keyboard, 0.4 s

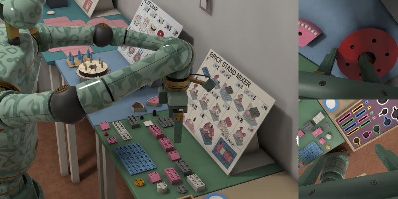R 74 742 1106, 0 100 0, 6 0 -100, 110. L 104 1054 1825, 1 100 1, 59 -1 81, 48. Base. Camera 1081, 0 51 86, 100 -1 0

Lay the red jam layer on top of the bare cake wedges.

L> a2 r21 s1 x8
